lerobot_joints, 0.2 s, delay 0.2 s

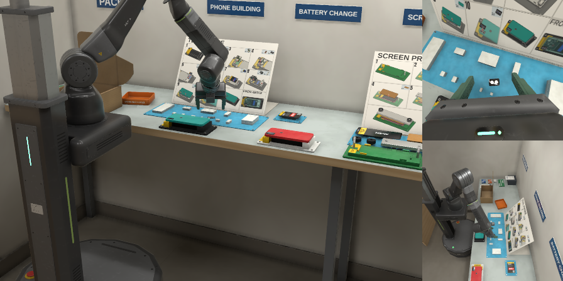R joints 49 50 90 56 43 65, 450 -311 50, 55 24 -80, 39 -92 -1, 86. Torso joints 459. Camera -1311 -1083 646, 85 37 -36, 40 -92 0
{"j1.pos": 49.0, "j2.pos": 49.7, "j3.pos": 90.1, "j4.pos": 56.2, "j5.pos": 43.0, "j6.pos": 64.6, "grip.pos": 78, "t1.pos": 458.9}

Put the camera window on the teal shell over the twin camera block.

{"j1.pos": 48.9, "j2.pos": 51.2, "j3.pos": 89.7, "j4.pos": 57.4, "j5.pos": 42.2, "j6.pos": 63.7, "grip.pos": 78, "t1.pos": 458.9}
